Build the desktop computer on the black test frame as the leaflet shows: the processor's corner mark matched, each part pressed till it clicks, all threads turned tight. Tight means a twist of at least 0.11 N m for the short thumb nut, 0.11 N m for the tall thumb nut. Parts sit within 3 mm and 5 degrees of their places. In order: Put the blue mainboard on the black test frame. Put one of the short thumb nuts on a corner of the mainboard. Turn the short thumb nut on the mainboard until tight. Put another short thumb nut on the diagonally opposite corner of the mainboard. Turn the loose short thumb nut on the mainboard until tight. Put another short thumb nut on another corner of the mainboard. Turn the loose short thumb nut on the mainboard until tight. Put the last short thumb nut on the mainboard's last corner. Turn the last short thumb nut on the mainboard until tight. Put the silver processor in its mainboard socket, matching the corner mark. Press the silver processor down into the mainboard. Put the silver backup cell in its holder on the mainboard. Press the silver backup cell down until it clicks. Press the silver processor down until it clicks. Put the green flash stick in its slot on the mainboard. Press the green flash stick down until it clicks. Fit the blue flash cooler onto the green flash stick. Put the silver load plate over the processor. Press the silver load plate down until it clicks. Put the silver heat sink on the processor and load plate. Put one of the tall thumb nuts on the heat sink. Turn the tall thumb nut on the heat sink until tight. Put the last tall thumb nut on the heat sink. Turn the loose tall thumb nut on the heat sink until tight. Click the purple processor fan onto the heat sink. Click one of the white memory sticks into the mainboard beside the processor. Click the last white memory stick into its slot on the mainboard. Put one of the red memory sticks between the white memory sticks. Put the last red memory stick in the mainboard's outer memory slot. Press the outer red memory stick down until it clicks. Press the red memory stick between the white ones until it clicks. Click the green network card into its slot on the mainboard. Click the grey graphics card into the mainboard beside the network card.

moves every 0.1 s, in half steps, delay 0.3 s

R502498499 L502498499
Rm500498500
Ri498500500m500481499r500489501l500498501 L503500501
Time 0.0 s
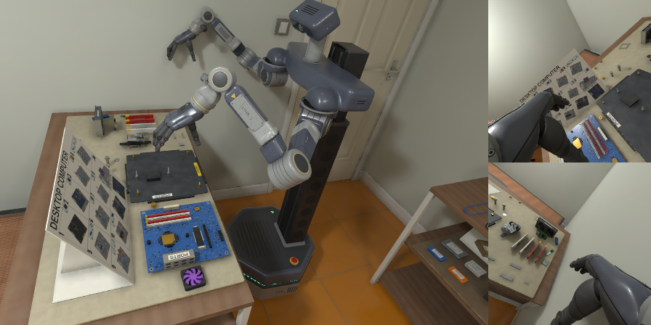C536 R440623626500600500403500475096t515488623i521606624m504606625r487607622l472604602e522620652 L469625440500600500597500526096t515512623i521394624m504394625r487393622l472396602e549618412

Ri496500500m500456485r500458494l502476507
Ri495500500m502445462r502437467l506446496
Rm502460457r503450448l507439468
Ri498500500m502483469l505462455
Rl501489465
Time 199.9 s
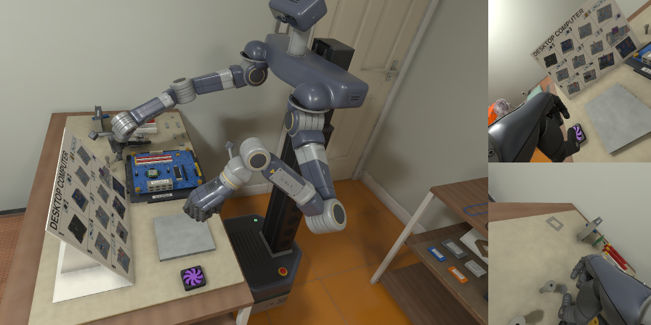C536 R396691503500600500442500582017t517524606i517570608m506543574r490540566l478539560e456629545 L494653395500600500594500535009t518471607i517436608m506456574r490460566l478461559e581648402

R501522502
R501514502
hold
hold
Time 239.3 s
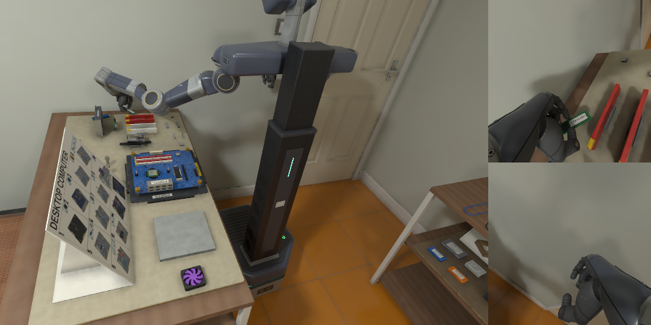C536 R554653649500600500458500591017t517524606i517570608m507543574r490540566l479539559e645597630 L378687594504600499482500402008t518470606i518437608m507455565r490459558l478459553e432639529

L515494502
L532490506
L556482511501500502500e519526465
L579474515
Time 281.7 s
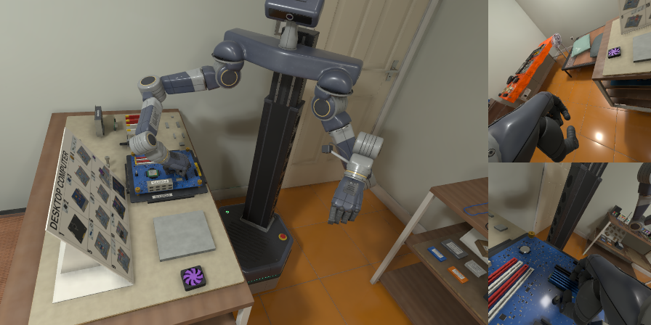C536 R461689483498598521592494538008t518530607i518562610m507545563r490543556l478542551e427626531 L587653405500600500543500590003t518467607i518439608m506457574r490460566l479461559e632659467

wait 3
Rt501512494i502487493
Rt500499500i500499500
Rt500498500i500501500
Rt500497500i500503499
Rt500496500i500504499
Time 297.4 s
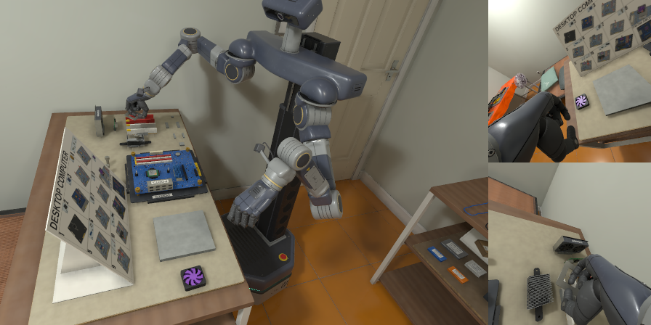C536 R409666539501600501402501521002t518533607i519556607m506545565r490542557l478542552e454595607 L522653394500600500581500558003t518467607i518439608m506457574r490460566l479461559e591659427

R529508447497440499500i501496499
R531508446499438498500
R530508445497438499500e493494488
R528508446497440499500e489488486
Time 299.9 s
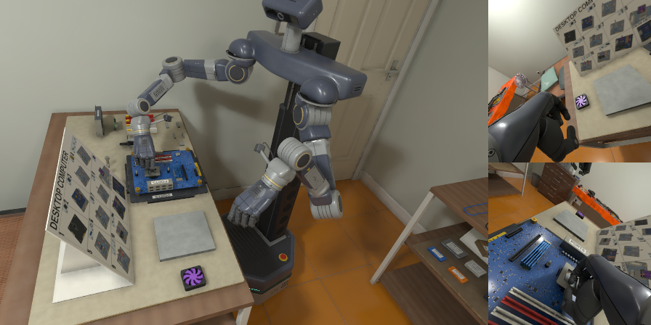C536 R435687483505600500534498406002t518534607i519557609m506545565r490542557l478542552e440620579 L522653394500600500581500558003t518467607i518439608m506457574r490460566l479461559e591659427

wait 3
R501500502
hold
hold
R501498502
R501498502500498500500
hold
R501500502498496501500
R503500501498494501500
R502502499498492501500
R502504499
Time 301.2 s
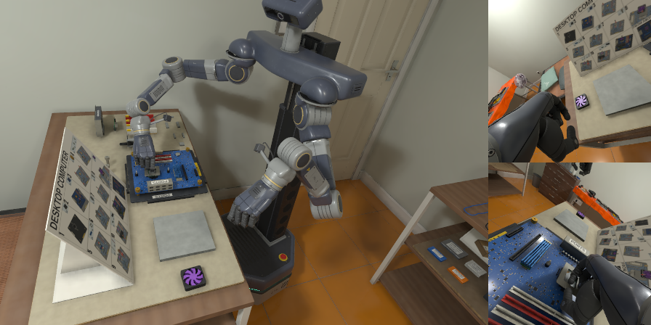C536 R435687483505600500535498406002t518534607i519557609m506545565r490542557l478542552e440621579 L522653394500600500581500558003t518467607i518439608m506457574r490460566l479461559e591659427

R501504502501496502500
R501504502501496502500
hold
hold
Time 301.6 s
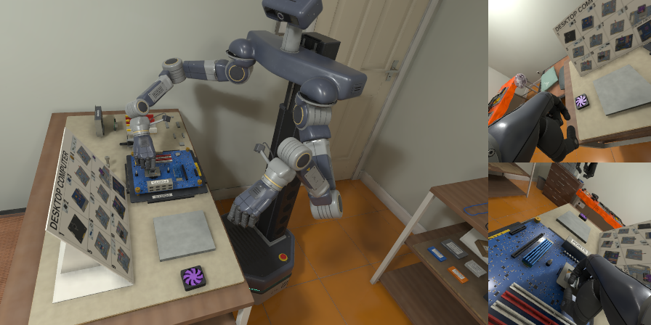C536 R435688483504600500539498408002t518534607i519557609m506545565r490542557l478542552e440622578 L522653394500600500581500558003t518467607i518439608m506457574r490460566l479461559e591659427

hold
hold
hold
Rt499504498i501495497
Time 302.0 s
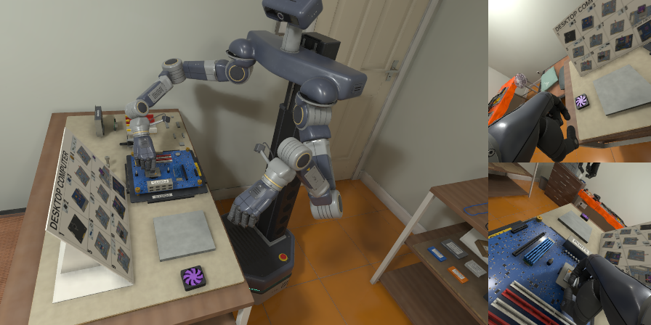C536 R435688483504600500541498409002t518534607i519557608m506545565r490542557l478542552e440622578 L522653394500600500581500558003t518467607i518439608m506457574r490460566l479461559e591659427

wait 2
R501500502t500502499i501498499
Rt501500500i500500501
Rt500498500i500502500
Rt500497500i499503500
Rt500496500i499505500
R503500501t500498500
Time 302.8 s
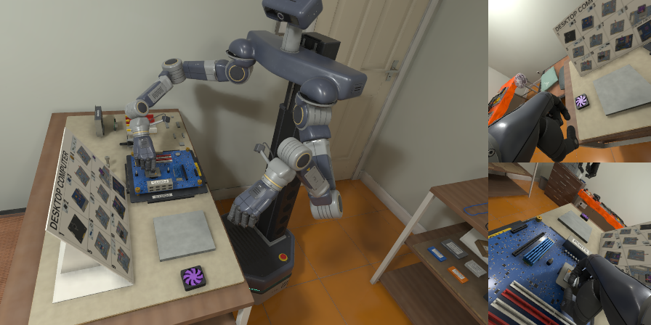C536 R435688483504600500541498409002t519533607i519557608m506545565r490542557l478542552e440622578 L522653394500600500581500558003t518467607i518439608m506457574r490460566l479461559e591659427

Ri500504500
hold
R501496502i500503501
R501492502
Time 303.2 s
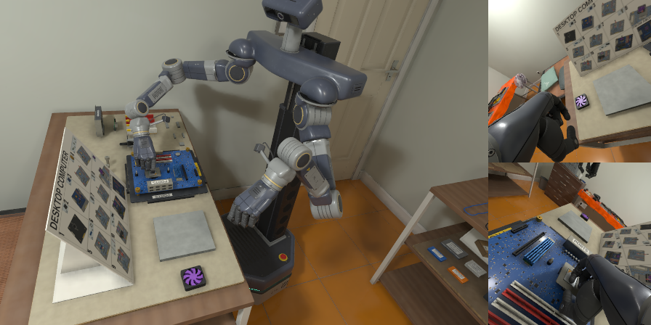C536 R435689483504600500541498409008t519530607i518560608m506545565r490542557l478542552e440622578 L522653394500600500581500558003t518467607i518439608m506457574r490460566l479461559e591659427

R504488495i499502500m500500502r500499502l500499501
R509488483500500504500t499501500i499500500m500499505r500499504l500500503
R510492478500500507500m500499507l501498505
R510496482499500505500i500499500l500499503
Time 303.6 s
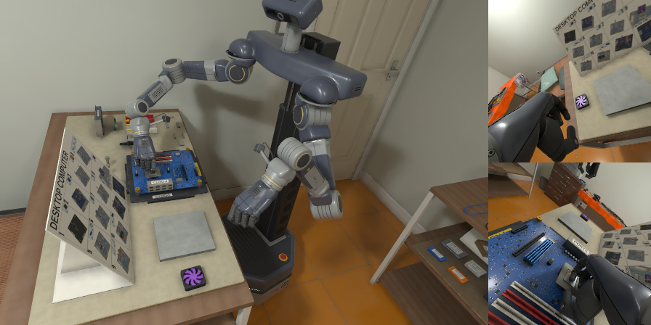C536 R435688483504600500541498409009t519530607i518564609m506545565r490542557l478542552e440621578 L522653394500600500581500558003t518467607i518439608m506457574r490460566l479461559e591659427

R508498490499500503500m500500504r500500502l501498503
R502498496r500500502l501499503
Rm500500502
Rr500500502l500500502
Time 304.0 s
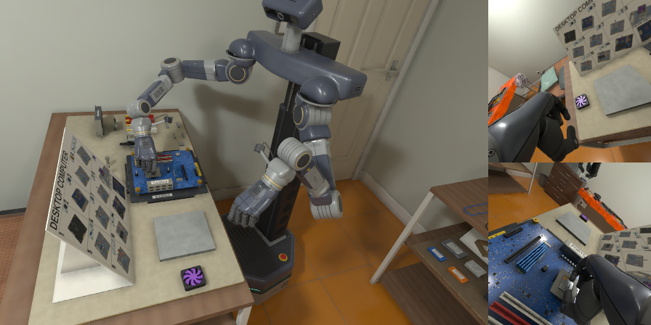C536 R437686478500600500541500409008t518531607i518564608m506543572r490541561l478540556e439620575 L522653394500600500581500558003t518467607i518439608m506457574r490460566l479461559e591659427

Rr500500502
hold
Rr500499501
Rr500499501
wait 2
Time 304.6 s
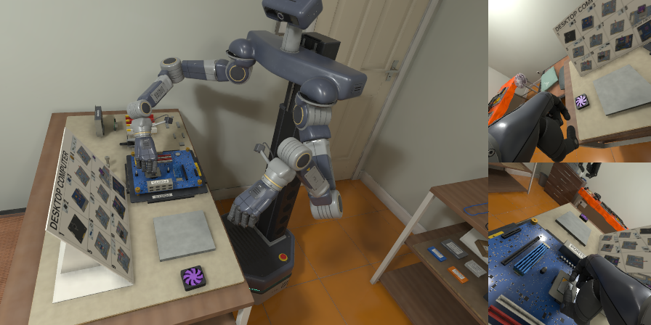C536 R437686478500600500541500409007t518531607i518564608m506543574r490540566l479539559e439620575 L522653394500600500581500558003t518467607i518439608m506457574r490460566l479461559e591659427

Rt499492500i499507499
hold
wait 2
R501502502
R502506503e499496498
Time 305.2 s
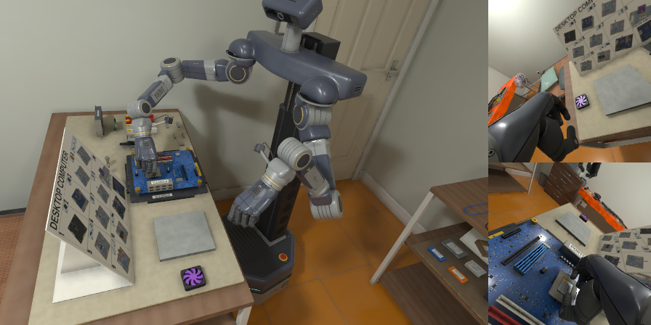C536 R437686478500600500541500409018t517524607i517570608m506543574r490540566l479539559e439620575 L522653394500600500581500558003t518467607i518439608m506457574r490460566l479461559e591659427

R502512503
R501518502
R499524503
R499530505
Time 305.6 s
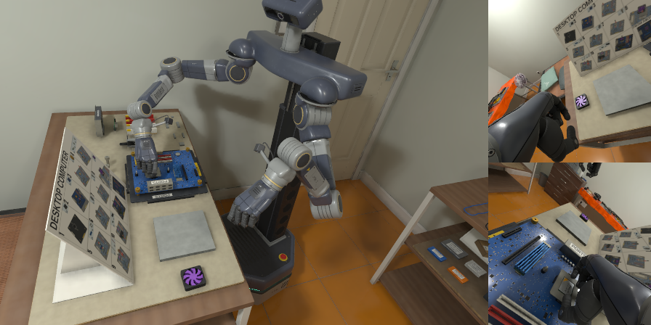C536 R437688478500600500541500409019t517523607i517571608m506543574r490540566l479539559e439620575 L522653394500600500581500558003t518467607i518439608m506457574r490460566l479461559e591659427

R499536505
R499540505t500503500i500498501
R499542505t501509499i501492499m500500497r500500498l500500498
Rt502516497i502485496r500500497l501500497
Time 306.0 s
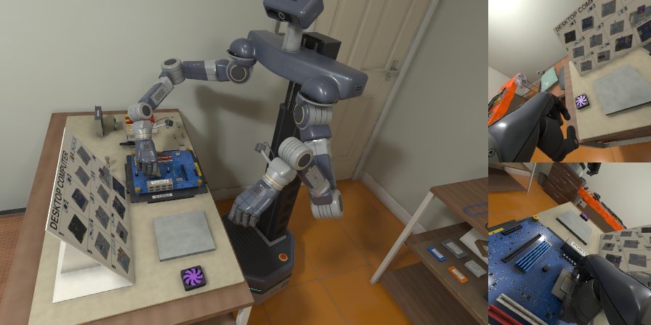C536 R437689478500600499540499408019t516524605i517571605m506543574r490540566l479539559e440622574 L523653394499600500581500558003t518467607i518439608m506457574r490460566l479461559e591659427

Rt503522494i504479492m500500497
Rt503518496i503483495m500500497r500500497l501501497
Rt502511500i502488498m500500497r500500497
R505532501t500502503i498503505m500500497l500500498
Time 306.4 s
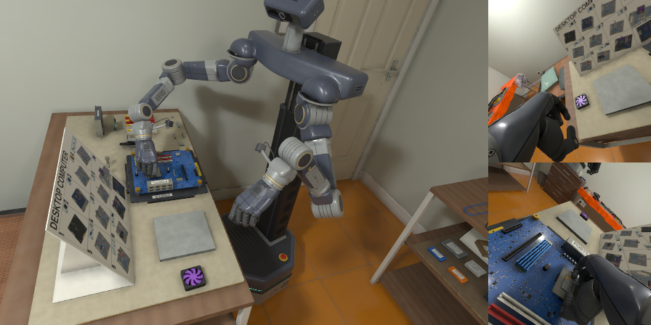C536 R437690478500600499540499408009t517531601i518567603m506543571r490540563l479539557e440622574 L522653394500600500581500558003t518467607i518439608m506457574r490460566l479461559e591659427

R505526501t500496504i498508506m500500497r500500497l500500498
R504514500t500490506i497513507m500500497l500500498
R505498497t500486507i497516508m500500497r500501497l500501498
R504482500m500501499r499502500l500501500e496482500
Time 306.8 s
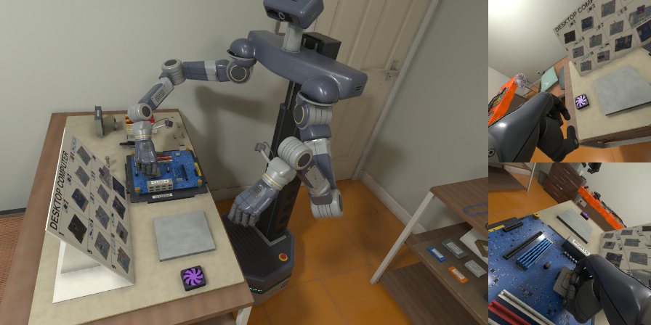C536 R437690479500600499540499408000t517538600i520554600m506544567r490540560l479540554e440622575 L522653394500600500581500558003t518467607i518439608m506457574r490460566l479461559e591659427

R504470502m500500503r499501503l500500502e495476503
R504468502m500498508r500499505l500498504e496478500
R504476502t500499500m500499508r500499503l501498504e497486499
R501486502m500501506r500498504
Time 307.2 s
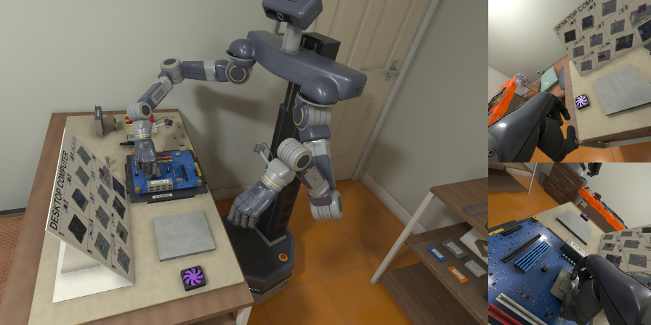C536 R437687478500600500541500409017t517525606i517570608m506544566r490541559l478540553e439620575 L522653393500600500581500558003t518467607i518439608m506457574r490460566l479461559e591659427

Rr500499503l500500502
Rr500500502l500500502
Rr500501501
Rr500501501
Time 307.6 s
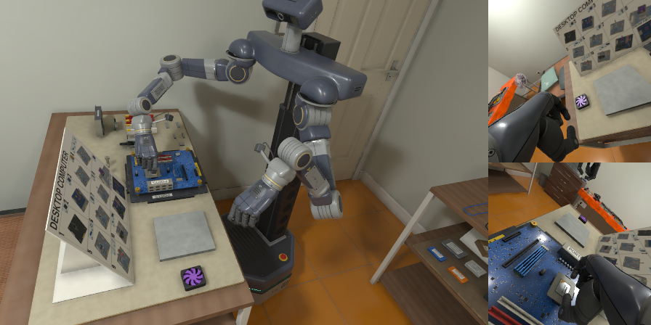C536 R437683478500600500541500409018t517524606i517570608m506544574r490539564l479538558e439617575 L522653394500600500581500558003t518467607i518439608m506457574r490460566l479461559e591659427

Rl500501501
Rr500500501
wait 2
R501480502
R501464502
R501472502
